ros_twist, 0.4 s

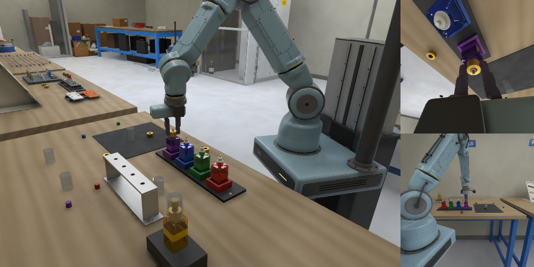R 505 -11 98, 0 0 -100, 99 12 0, 22. Base. Camera 637 818 448, -23 -89 -40, -97 24 2

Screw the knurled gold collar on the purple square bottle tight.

twist: {linear: {x: 0.007, y: 0.022, z: -0.001}, angular: {x: -0.01, y: 0.00, z: -2.17}}
gripper: {position: 0.012}
cmd_vel: {linear: {x: 0.000, y: 0.000}, angular: {z: 0.000}}
